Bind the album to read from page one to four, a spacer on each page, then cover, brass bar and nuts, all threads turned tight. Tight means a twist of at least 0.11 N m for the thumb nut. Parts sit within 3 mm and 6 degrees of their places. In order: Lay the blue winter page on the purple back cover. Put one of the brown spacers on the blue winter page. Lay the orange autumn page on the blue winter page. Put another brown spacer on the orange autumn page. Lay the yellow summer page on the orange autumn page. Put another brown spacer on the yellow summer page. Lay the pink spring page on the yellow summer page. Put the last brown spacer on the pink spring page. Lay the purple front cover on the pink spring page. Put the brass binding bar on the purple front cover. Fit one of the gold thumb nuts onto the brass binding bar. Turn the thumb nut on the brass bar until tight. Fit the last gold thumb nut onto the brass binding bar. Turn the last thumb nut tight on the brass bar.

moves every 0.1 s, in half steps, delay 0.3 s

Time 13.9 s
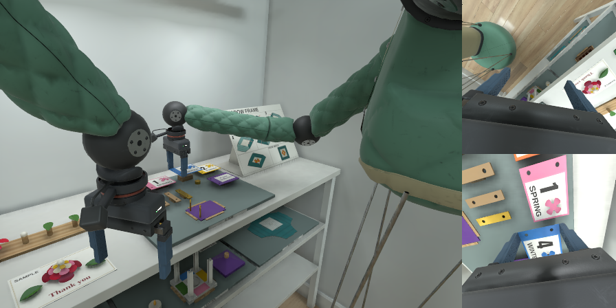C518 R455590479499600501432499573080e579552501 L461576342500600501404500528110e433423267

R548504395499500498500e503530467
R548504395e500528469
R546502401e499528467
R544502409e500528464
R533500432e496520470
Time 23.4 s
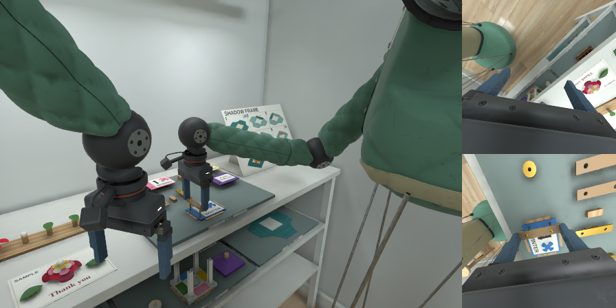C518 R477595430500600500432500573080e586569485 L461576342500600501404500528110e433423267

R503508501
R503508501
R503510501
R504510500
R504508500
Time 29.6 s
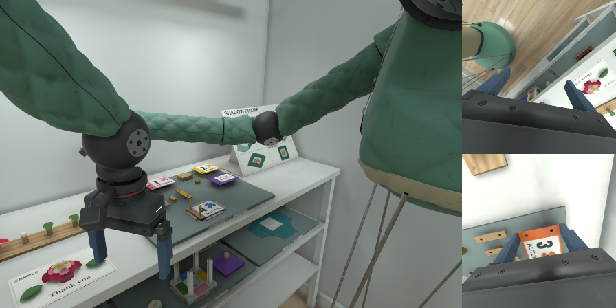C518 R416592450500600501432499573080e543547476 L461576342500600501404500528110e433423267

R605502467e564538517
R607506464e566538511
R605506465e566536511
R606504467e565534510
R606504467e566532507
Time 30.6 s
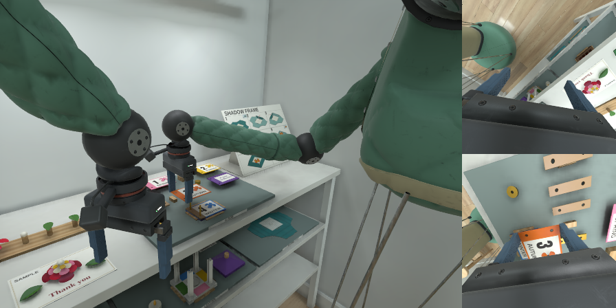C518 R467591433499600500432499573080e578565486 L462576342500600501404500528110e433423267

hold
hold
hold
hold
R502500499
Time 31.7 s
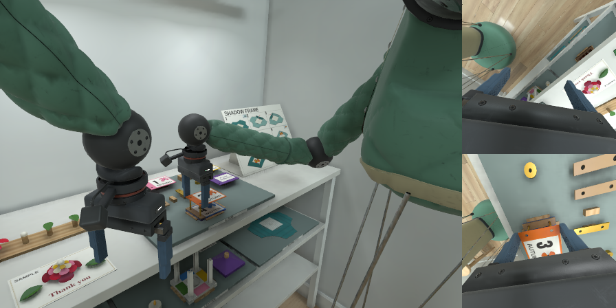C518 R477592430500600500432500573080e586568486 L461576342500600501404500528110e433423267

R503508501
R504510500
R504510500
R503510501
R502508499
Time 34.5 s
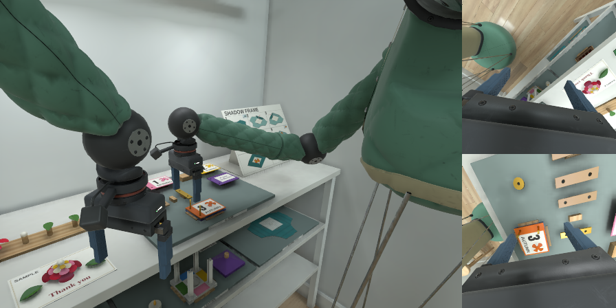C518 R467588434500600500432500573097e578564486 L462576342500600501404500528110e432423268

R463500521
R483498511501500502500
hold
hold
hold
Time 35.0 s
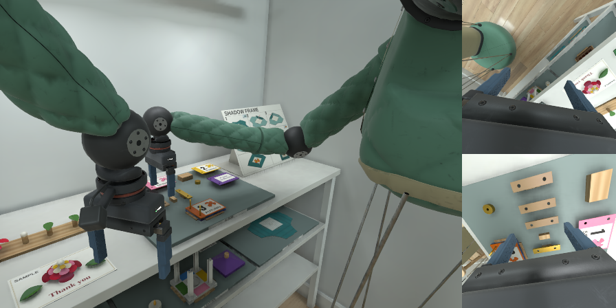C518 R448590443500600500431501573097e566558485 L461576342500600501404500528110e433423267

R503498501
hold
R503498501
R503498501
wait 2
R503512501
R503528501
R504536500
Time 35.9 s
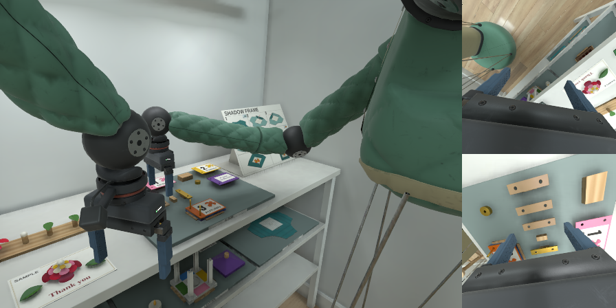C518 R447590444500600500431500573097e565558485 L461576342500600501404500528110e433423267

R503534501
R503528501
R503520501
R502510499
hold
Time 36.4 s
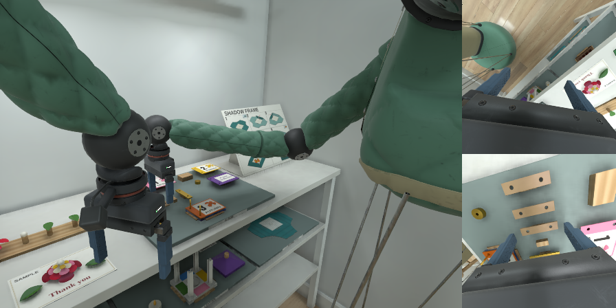C518 R447597444500600500431500573097e567560483 L461576342500600501404500528110e433423267

hold
hold
hold
R504496500500500500477
hold
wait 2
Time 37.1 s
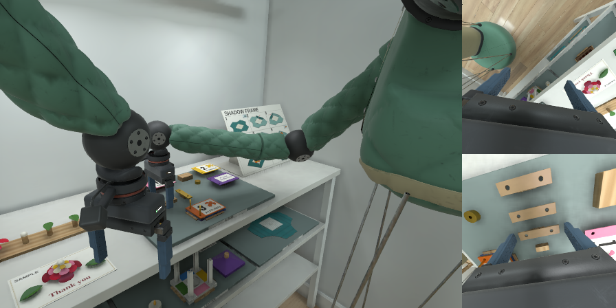C518 R447601444500600500431500573097e567561483 L461576342500600501404500528110e433423267

R503494501e489492501
R503476501500500500493e487488505
R508454498500500500504e487488506
R534444483e504496507
R563446470e522506509
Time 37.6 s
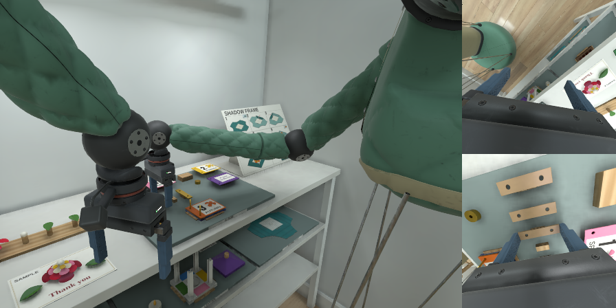C518 R447600444500600500431500573080e567561483 L461576342500600501404500528110e433423267

R586468461e541520506
R592492456e550528502
R590506457500502500500e553528498
R578506463e545522495
R558506473e531516495
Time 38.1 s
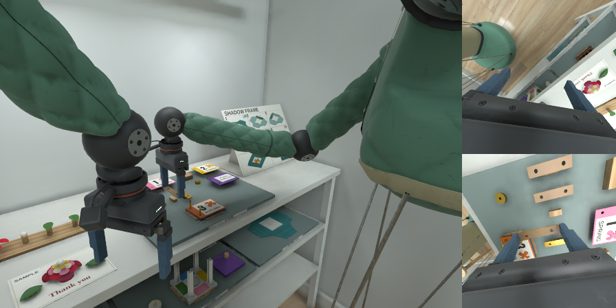C518 R461589437500600500431499573080e573562486 L462576342500600501404500528110e433423267

R538502483e516510496
R521500492
hold
hold
hold
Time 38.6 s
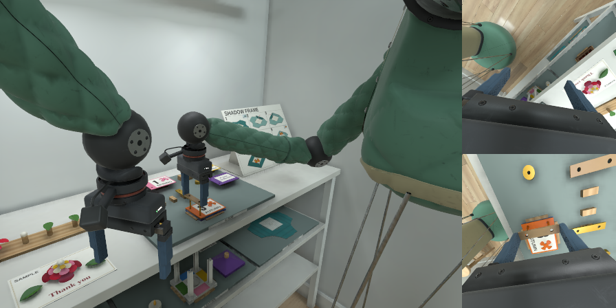C518 R477591430500600500432499573080e585568486 L461576342500600501404500528110e433423267

R502498499
R503500501
R503504501
R503508501
R503510501
R503510501
R503508501
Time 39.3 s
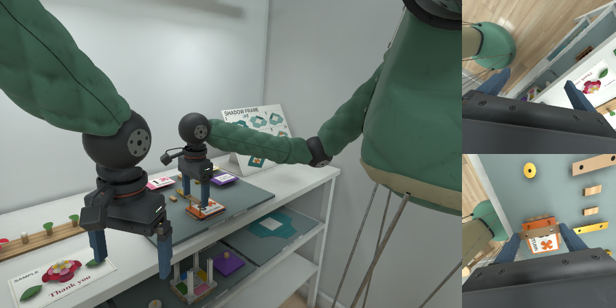C518 R477592430500600500432500573080e586568486 L461576342500600501404500528110e433423267

R503508501
R503510501
R504510500
R504510500
R504516500
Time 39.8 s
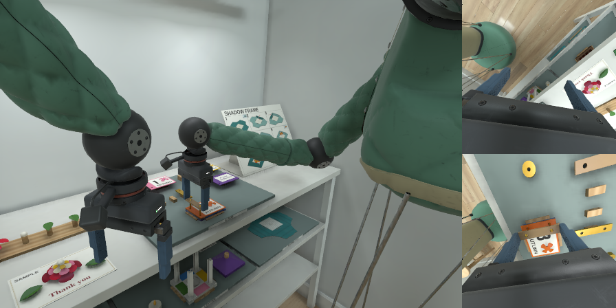C518 R477595430500600500432500573080e587569485 L461576342500600501404500528110e433423267

R503498501
hold
R502488499
hold
hold
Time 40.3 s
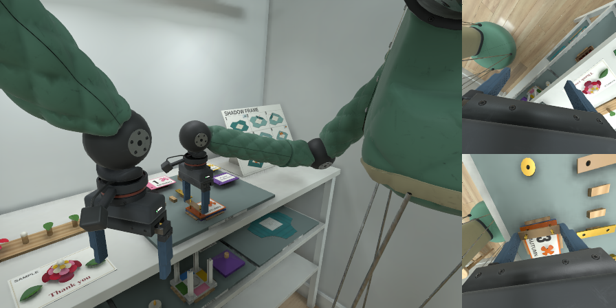C518 R477596430500600500432499573080e587569485 L461576342500600500404500528110e433423268

hold
hold
R503498501500498500500
hold
R501498502
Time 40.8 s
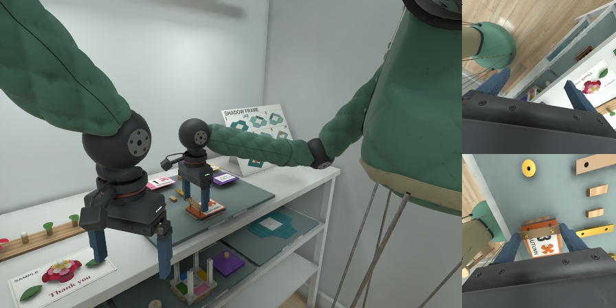C518 R477595430500600500432499573080e587569485 L462576342500600501404500528110e433423267

hold
R502498499
R504498498
R504500498
R504502500
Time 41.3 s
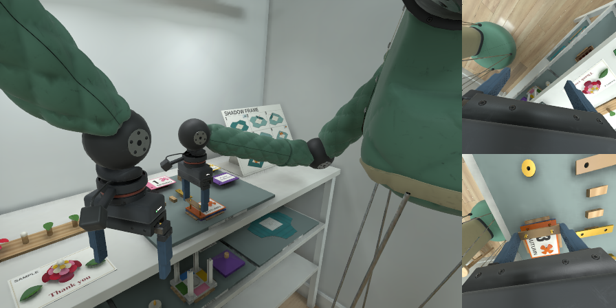C518 R477596430500600500431500573080e587569485 L461576342500600501404500528110e433423267

R504506500
R503508501
R503512501
R503518501
R503496501
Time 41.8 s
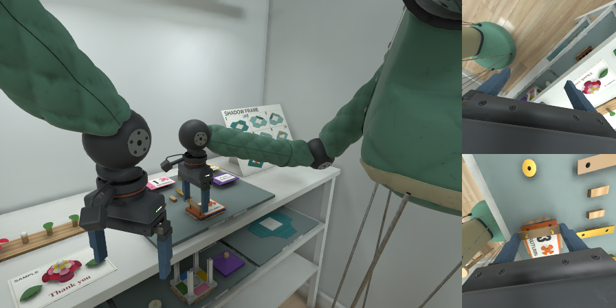C518 R477596430499600501431499573080e587569485 L461576342500600501404500528110e433423267

R503486501
hold
hold
hold
hold
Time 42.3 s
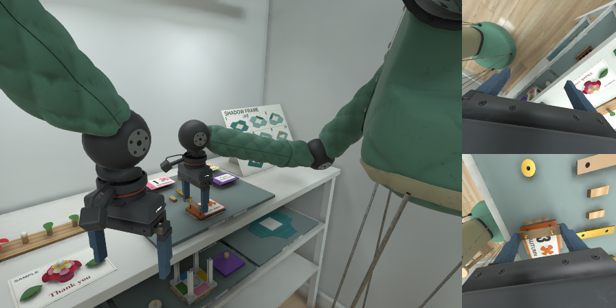C518 R476596430500600500431500573079e587570485 L461576342500600500404500528110e433423268

hold
R503498501498502501500
hold
R503498501500502500500
hold
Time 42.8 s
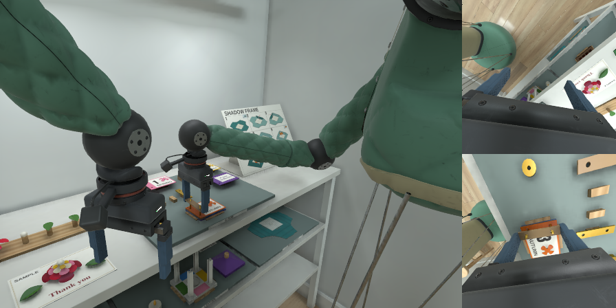C518 R477596430500600500431500573079e587570485 L462576342500600501404500528110e433423267

R502498499
R504500498
hold
R504500500
R503504501
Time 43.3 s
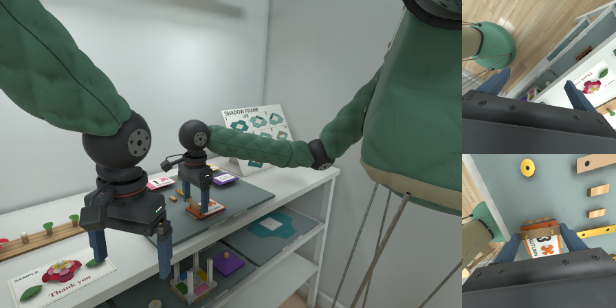C518 R477596430500600500432500574079e587570484 L461576342500600501404500528110e433423267

R503508501
R503508501
R503508501
R503510501
R503510501
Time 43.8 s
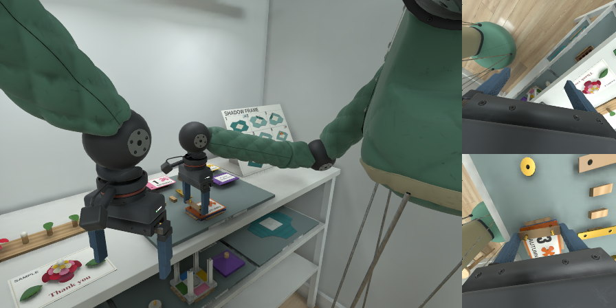C518 R477598430500600500432500574079e588570484 L461576342500600501404500528110e433423267

hold
hold
hold
R503498501500500500517
hold
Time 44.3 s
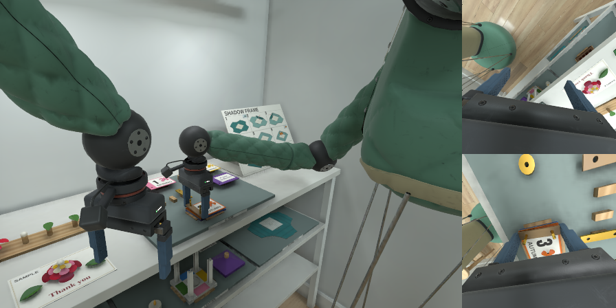C518 R477601430500600500432500574079e589571483 L461576342500600501404500528110e433423267

hold
hold
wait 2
R502474499
R502448504e480484510
R500432527e480474523
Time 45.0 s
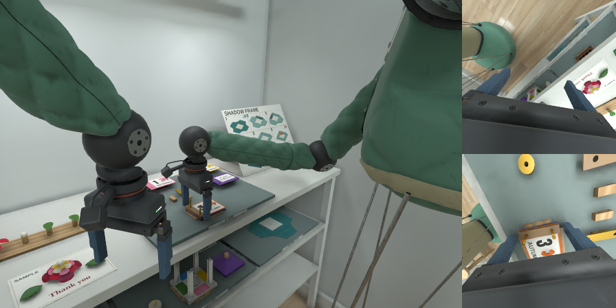C518 R477601430500600500432500574096e589571483 L461576342500600501404500528110e433423267

R499436556e488470535
R497460587e503470541
R494484604e511470544
R495500610e517472543
R493500611e516472541
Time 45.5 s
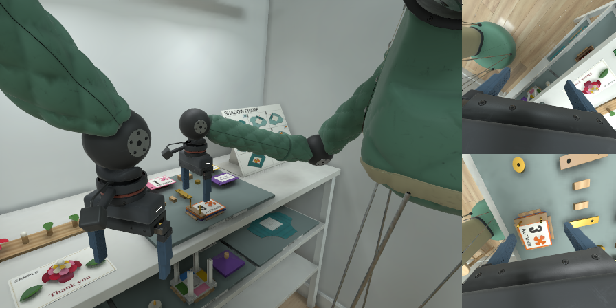C518 R476588438500600500432500574096e587567488 L461576341500600501404500528110e432423268

R494500608e514470536
R494500613e514470536
R496502607e509472531
R493502611e506472530
R494502608500498500500e501470529
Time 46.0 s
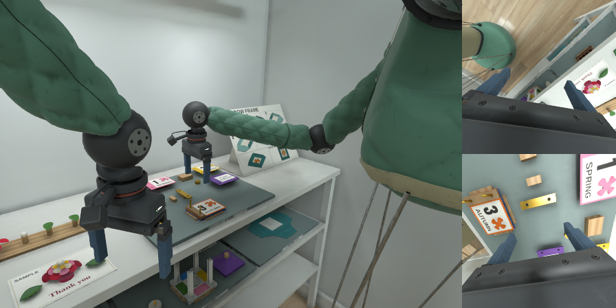C518 R474588470500600500432500574096e594558502 L461576342500600501404500528110e433423267

R496502607
R496500603
R495500592
R498500566
R499498543
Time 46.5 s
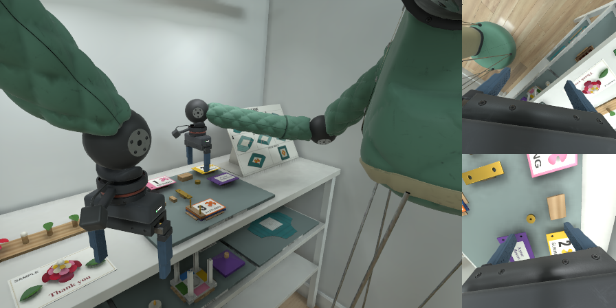C518 R471590499500600499432501573096e597550510 L461576342500600501404500528110e433423267

R501496520
hold
hold
R503498501
R503500501
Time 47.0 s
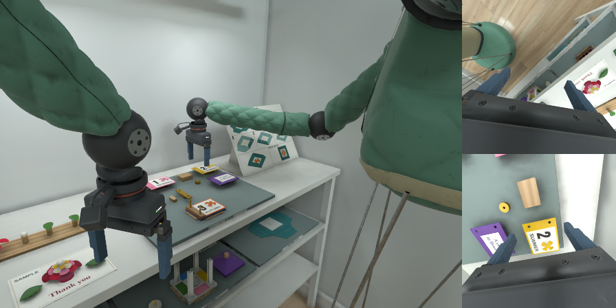C518 R471590509500600500432501573096e597548511 L461576342500600501404500528110e433423267

R503512501
R502524499
R502530499e490504494
R502530499
R503526501
R504520498
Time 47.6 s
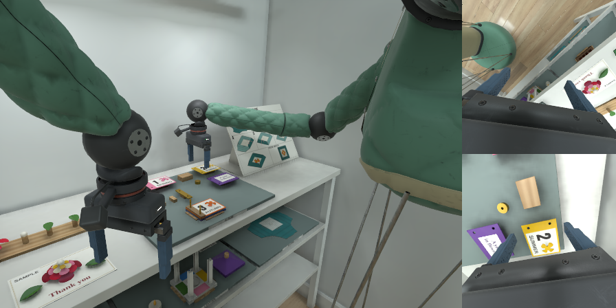C518 R470593509500600500432500573096e597549511 L461576342500600501404500528110e433423267

R504510500
hold
R503498501
hold
R502496499501500502477
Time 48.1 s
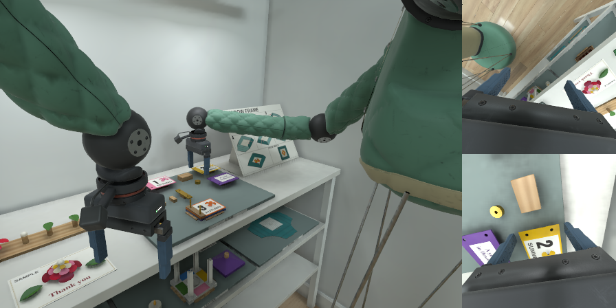C518 R470599509500600500432500573096e597550510 L461576342500600501404500528110e433423267

hold
R503498501
R503498501
hold
hold
R502494499500500500493
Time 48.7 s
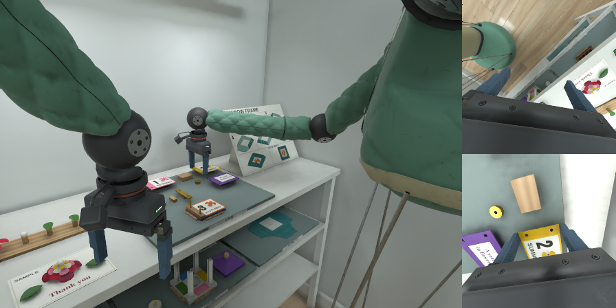C518 R470599509500600500432500573080e598550510 L461576342500600501404500528110e433423267

R503476496500500500504
R504458489
R508452458
R509456424
R510472403e482514482
R510486396
R512498395
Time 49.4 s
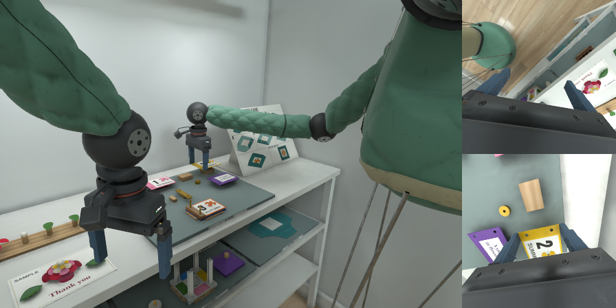C518 R471593505500600500432500573080e597550510 L461576342500600500404500528110e433423267

R510500396
R510502396
R512502395e476526465
R512502395e474524466
R510502396e473526460
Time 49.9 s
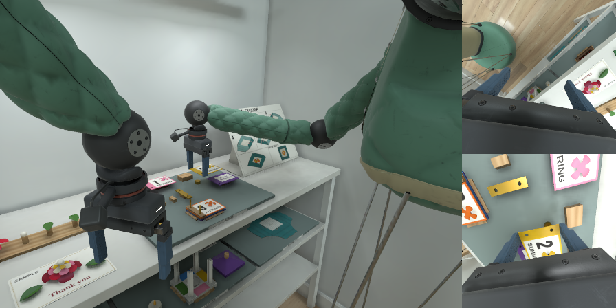C518 R473589478500600500432499573080e595556504 L461576341500600501404500528110e433423267

R511502394e470528454
R510500396e470526454
R510502405e471524456
R510502417e473522460
R508500440e478516471
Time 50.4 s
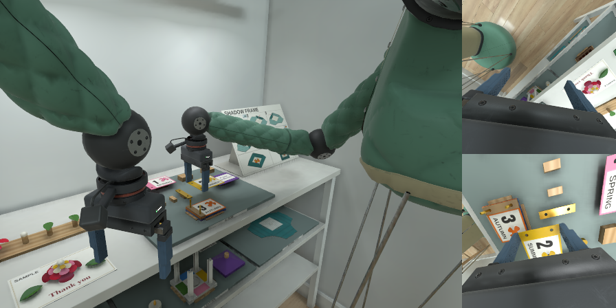C518 R475591447500600501432499573080e589565492 L461576342500600501404500528110e433423267

R506498459e482510478
R504496482e487504488
Re491500496
R503498501
hold
